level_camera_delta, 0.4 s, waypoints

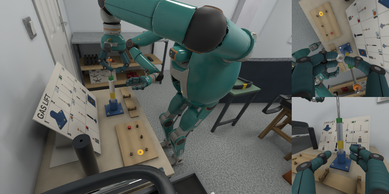R -58 431 684, -76 -2 -65, -65 1 76, 45, tips 0 -31 145, 12 31 147, -12 31 147. L -109 253 504, 0 100 -1, -99 0 10, 14, tips 0 17 130, 12 -14 130, -12 -14 130. Base. Camera 559, 4 60 80, 100 -7 0

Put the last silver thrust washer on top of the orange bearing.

R500500500500500500501t500500500i500500500m500500500 L466449571501498500486t500496497i500502499m500502499 B500499500
